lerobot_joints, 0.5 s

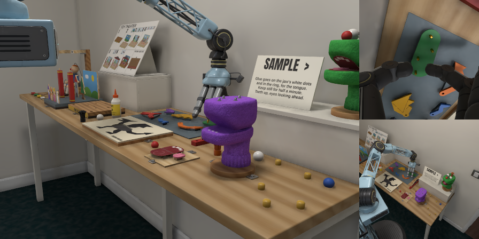R joints -59 76 -51 77 61 60 139, 736 393 53, -4 -3 -100, -80 -60 5, 20, tips 0 -23 158, 30 119 162, 0 21 160, -30 115 165. Torso joints 607. Camera 186 -746 313, 32 92 -22, 94 -33 -1
{"j1.pos": -58.5, "j2.pos": 75.8, "j3.pos": -51.2, "j4.pos": 76.9, "j5.pos": 61.4, "j6.pos": 59.6, "j7.pos": 138.6, "grip.pos": 13, "thumb_x.pos": 0.0, "thumb_y.pos": -23.0, "thumb_z.pos": 157.9, "index_x.pos": 30.3, "index_y.pos": 118.5, "index_z.pos": 162.3, "middle_x.pos": 0.0, "middle_y.pos": 20.7, "middle_z.pos": 160.0, "ring_x.pos": -30.3, "ring_y.pos": 115.4, "ring_z.pos": 164.9, "t1.pos": 607.1}

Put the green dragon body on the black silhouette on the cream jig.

{"j1.pos": -57.9, "j2.pos": 77.4, "j3.pos": -49.9, "j4.pos": 76.1, "j5.pos": 61.9, "j6.pos": 58.0, "j7.pos": 138.2, "grip.pos": 13, "thumb_x.pos": 0.0, "thumb_y.pos": -21.9, "thumb_z.pos": 157.9, "index_x.pos": 30.3, "index_y.pos": 124.2, "index_z.pos": 156.6, "middle_x.pos": 0.0, "middle_y.pos": 19.8, "middle_z.pos": 159.9, "ring_x.pos": -30.3, "ring_y.pos": 124.2, "ring_z.pos": 157.8, "t1.pos": 607.1}
